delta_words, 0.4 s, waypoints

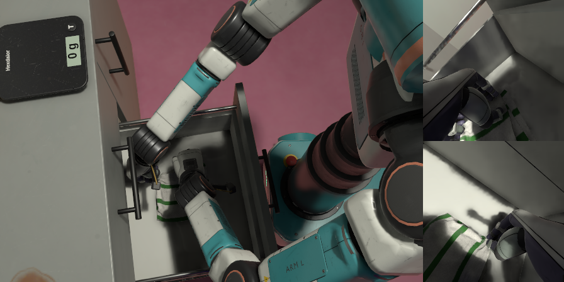R -152 1130 282, 43 90 -1, -90 43 -4, 0, tips 18 47 120, 23 59 122, 4 48 123, -12 48 119, -27 50 106. L -44 1135 303, -3 100 1, 18 1 -98, 24, tips 15 -28 122, 21 -67 123, 4 -68 123, -12 -67 119, -28 -70 108. Camera 1497, 0 95 32, 100 0 0

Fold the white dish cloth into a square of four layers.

R right 13 up 12 away 6 tipaway 0t504534475i497480492m501487492r500500500l500500500 L right 1 down 2 tipaway 0 open 2t503502501i499499499m500500500r500500500
